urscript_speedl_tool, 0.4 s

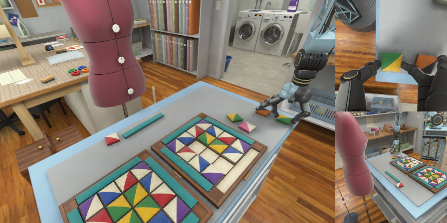R 544 528 654, 1 100 0, -71 1 71, 52, tips 0 -39 176, 30 120 161, 0 36 178, -30 119 162. Base. Camera 563, -3 58 81, 100 5 0

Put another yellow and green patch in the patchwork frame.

speedl(in_tool([0.053, 0.024, -0.077, -0.02, 0.01, 0.02]), a=5)
rq_move(193)
set_thumb([0.000, 0.000, 0.000])
set_index([0.000, -0.010, 0.006])
set_middle([0.000, 0.000, 0.000])
set_ring([0.000, -0.014, 0.011])
set_base([0.000, 0.000, 0.000])
